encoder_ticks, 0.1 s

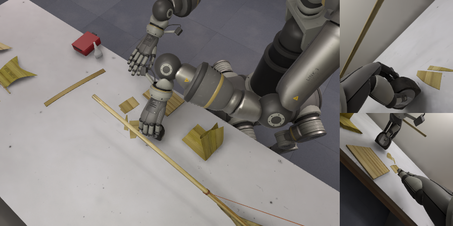R joints 34 26 -42 95 42 -51 -13, 566 -39 776, 9 10 -99, 64 76 14, 25, tips 47 87 62, 22 121 81, 4 128 86, -15 122 81, -33 103 71. L joints 33 21 -28 98 -12 -101 72, 585 245 816, -2 8 -100, -60 -80 -5, 26, tips 14 -19 105, 21 -58 105, 4 -58 105, -10 -57 102, -23 -53 92. Torso joints 237. Camera 578 566 1466, -8 -48 -87, -99 14 1
2438,2343,1572,3133,2528,1471,1903,25,47,87,62,22,121,81,4,128,86,-15,122,81,-33,103,71,2425,2283,1734,3161,1907,903,2863,26,14,-19,105,21,-58,105,4,-58,105,-10,-57,102,-23,-53,92,237

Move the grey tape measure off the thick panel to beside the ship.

2437,2343,1572,3132,2529,1471,1902,25,47,87,62,22,120,82,4,128,86,-15,122,82,-33,103,71,2420,2279,1734,3142,1902,920,2874,11,17,-60,84,17,-35,96,3,-44,100,-10,-52,100,-21,-52,92,237
